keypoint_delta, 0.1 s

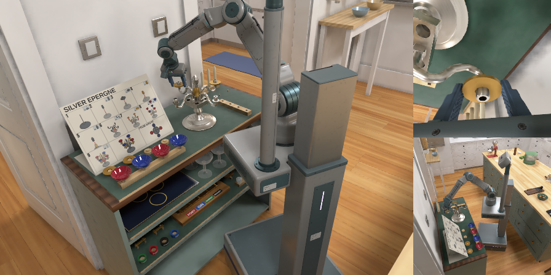R -182 654 1467, 12 93 36, -96 2 26, 53. Base. Camera 839, -4 55 83, 100 7 0

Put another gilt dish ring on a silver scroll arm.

R500500500518500495481501505
